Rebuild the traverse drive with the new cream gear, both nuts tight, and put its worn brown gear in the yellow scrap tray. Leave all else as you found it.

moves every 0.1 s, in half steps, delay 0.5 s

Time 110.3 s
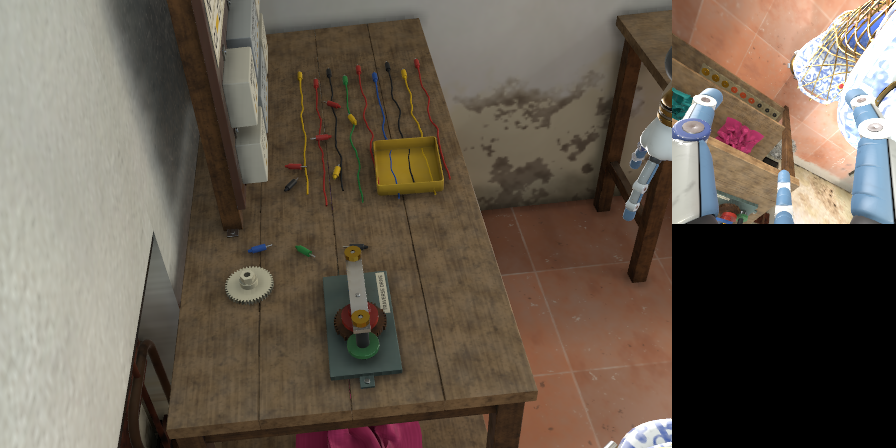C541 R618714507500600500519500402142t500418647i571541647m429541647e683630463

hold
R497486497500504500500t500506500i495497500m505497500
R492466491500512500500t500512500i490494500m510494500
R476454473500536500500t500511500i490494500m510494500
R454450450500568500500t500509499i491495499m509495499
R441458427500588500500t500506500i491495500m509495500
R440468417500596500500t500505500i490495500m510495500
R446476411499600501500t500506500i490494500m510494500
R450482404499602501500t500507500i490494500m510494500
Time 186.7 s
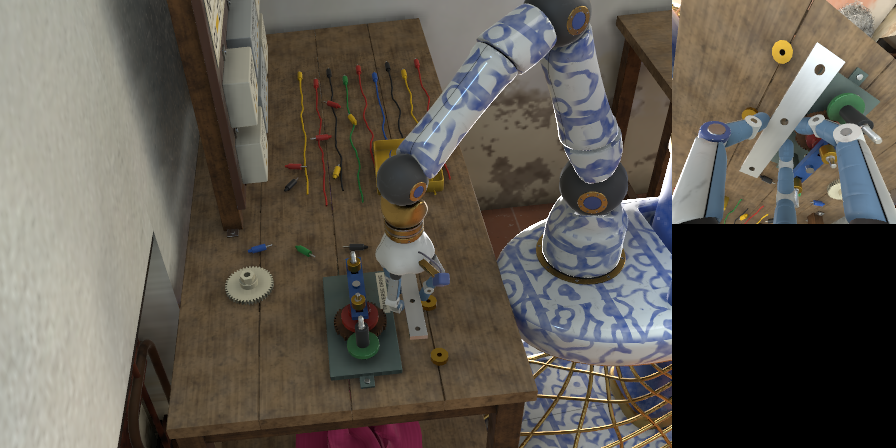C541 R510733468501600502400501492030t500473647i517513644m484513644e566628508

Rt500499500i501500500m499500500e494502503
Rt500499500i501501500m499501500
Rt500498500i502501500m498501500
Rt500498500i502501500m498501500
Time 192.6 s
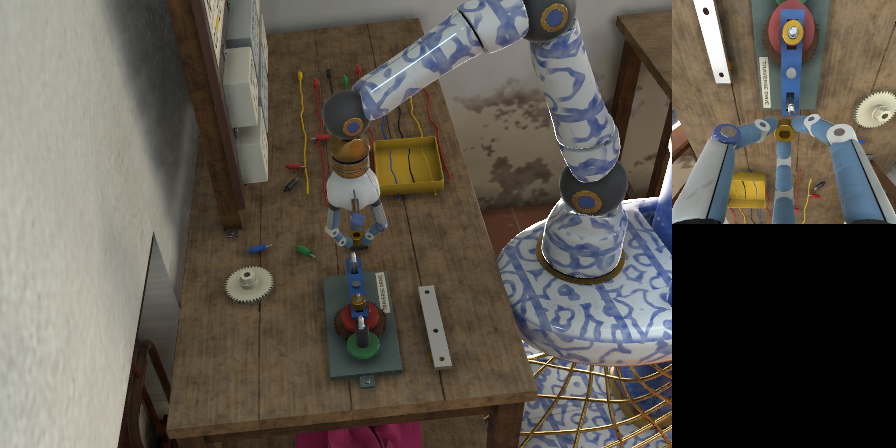C541 R490720497500600500409500542019t500484646i516509646m484509646e563630516

R548568573
R536570557
R524564538
R512550519
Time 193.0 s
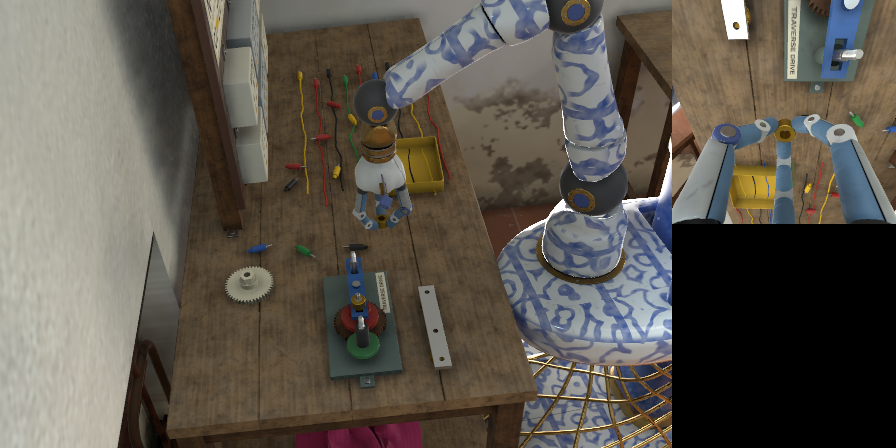C541 R501729515500600500409500542019t500484646i515510646m484509646e572627515

R504534504t500506498i492495496m508496497
R501516499t500502499i497498499m503499499
Rt500499500i501500500m499500500
Rt500499500i501501500m499501500
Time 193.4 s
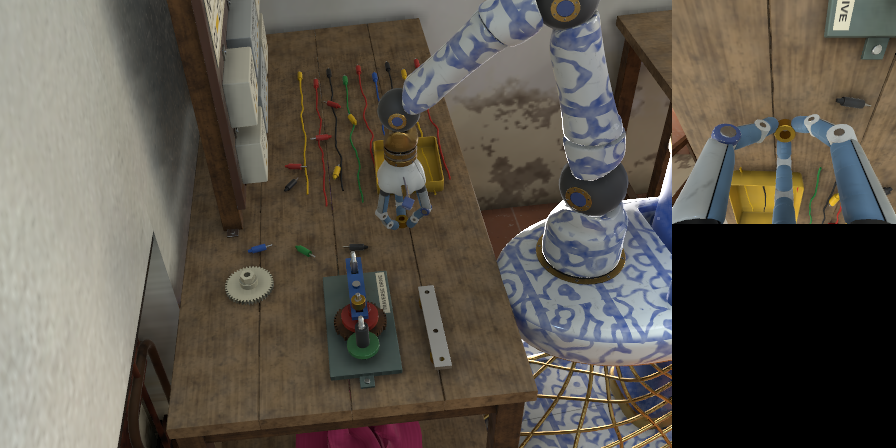C541 R510744529500600500409500542019t500484646i515510646m484509646e572628519

Rt500498500i502501500m499501500
Rt500498500i502501500m498501500
Rt500497500i503502500m497501500
Rt500497500i502501500m498501500
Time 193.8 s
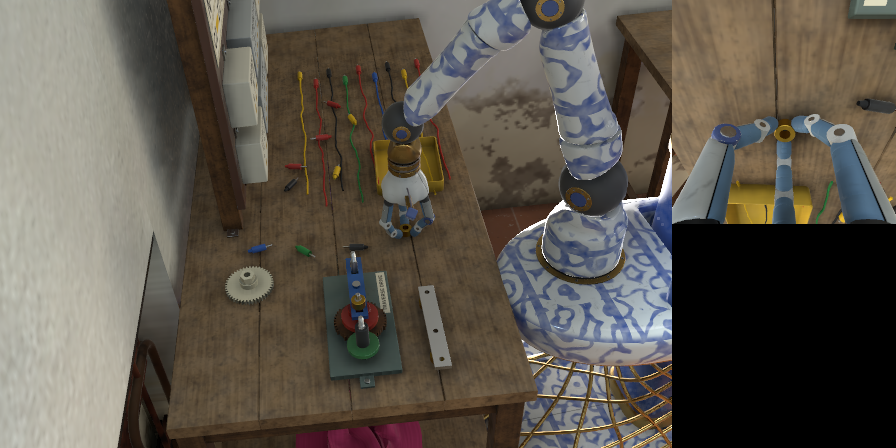C541 R511750531500600500409500542020t500483646i516510647m484510647e567629523

Rt500497500
hold
hold
hold
R499474501t500497500i503501500m497502500
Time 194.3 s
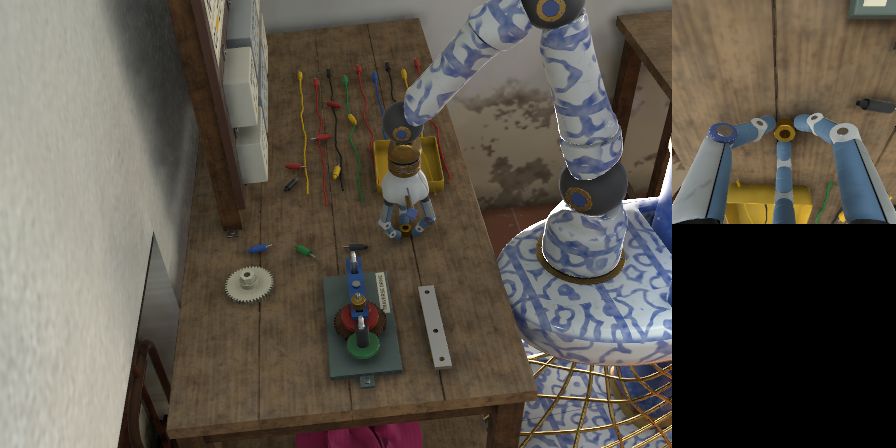C541 R511750531500600500409500542027t500480647i519512647m481511647e568629523

R496446496
R491426473m498501500
R481418447
R472426422
R466438409499500499500
R462452402
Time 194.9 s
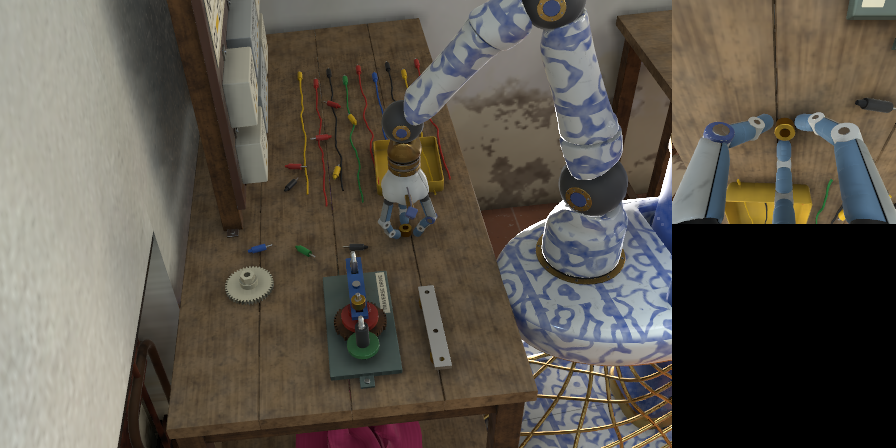C541 R511748531500600500409500542031t500477647i520512647m480512647e569629522

R463460401
R462466396
R461470395e457510507
R459478393
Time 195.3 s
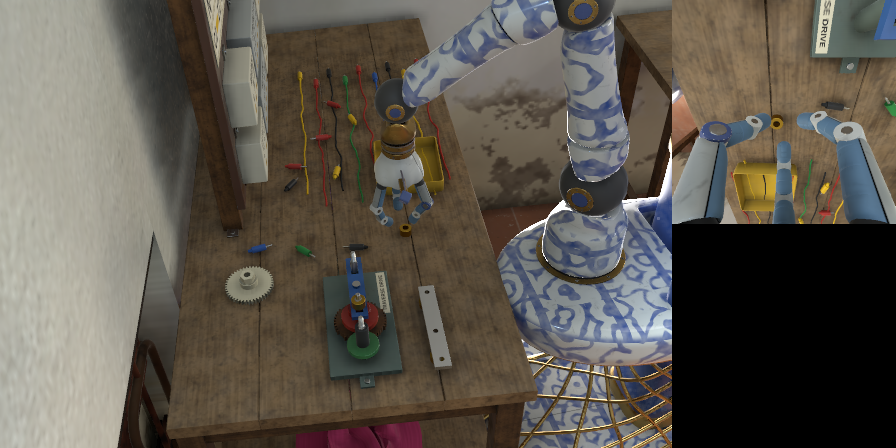C541 R507732521500600501409499542036t500474647i522513647m478513647e576626514

R458488395
R461504398
R467522411
R478544444
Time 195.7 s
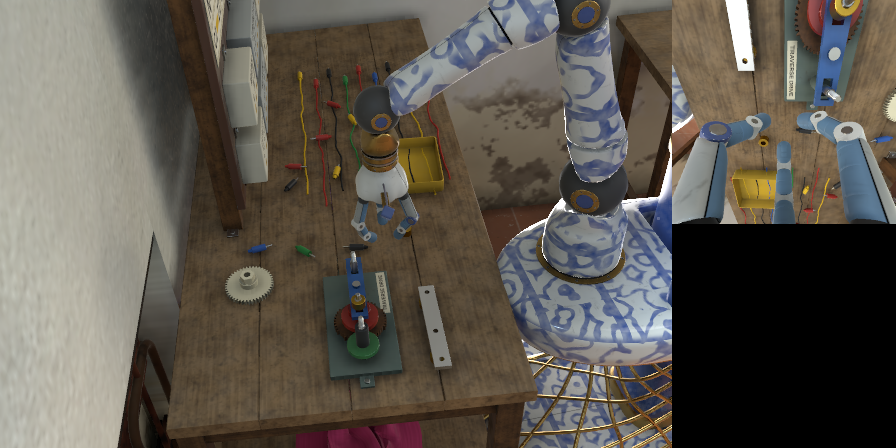C541 R499723499500600500409500542036t500474647i522513647m478513647e572627512

R491560478
R499554499
R501538501
R501520501
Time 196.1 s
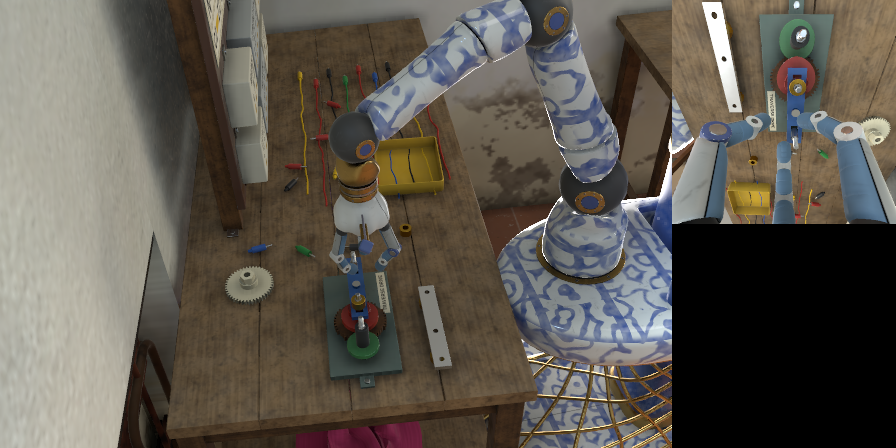C541 R491720477501600500409501542036t500474647i522513647m478513647e559631512

hold
hold
Rt500503500i497498500m503498500
Rt500505500i495497500m505497500
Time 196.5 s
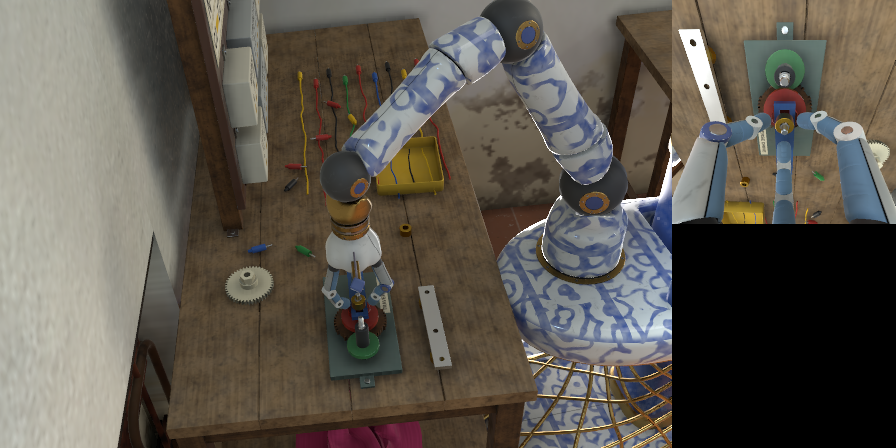C541 R488731469501600500409501542036t500474647i523513647m478513647e550635511

Rt500505500
Rt500505500i495497500m505497500
Rt500505500i495497500m505497500
Rt500503499i496498498m504498498
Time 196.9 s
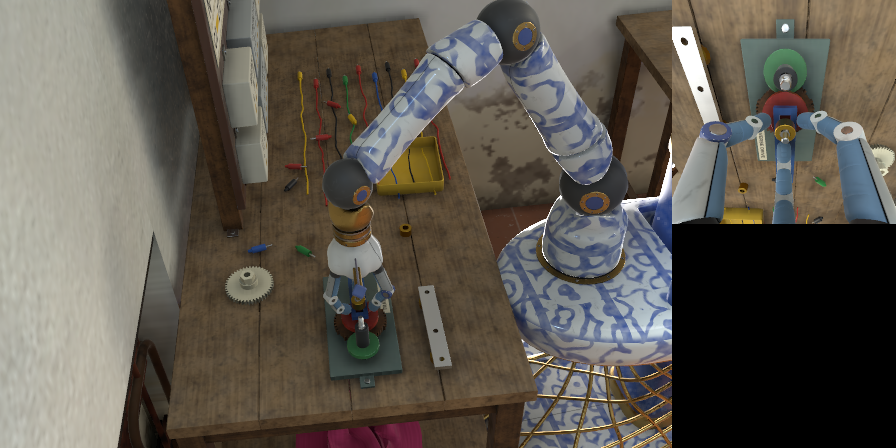C541 R488733469500600500409501542036t500474647i522513647m478513647e549635511

Rt500505498i492496496m507496496
Rt500507496i489494494m511494494
hold
hold
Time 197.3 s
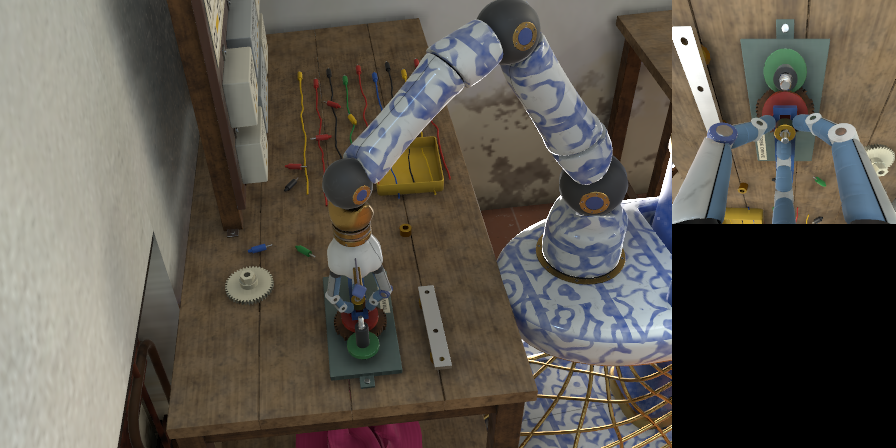C541 R488733469500600500409501542023t500481647i517510647m483510647e549635511

R500478500
R501456501
R505446509m510495495
R513452520
